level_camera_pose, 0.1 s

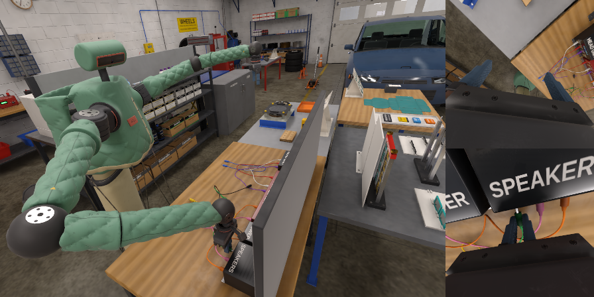R -56 773 552, 0 100 0, -48 0 -88, 13. L 201 345 1535, -1 100 0, 10 0 -99, 110. Base. Camera 814, -5 49 87, 100 10 0
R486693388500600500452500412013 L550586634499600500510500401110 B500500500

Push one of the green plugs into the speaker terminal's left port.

R487693387500600500452500412000
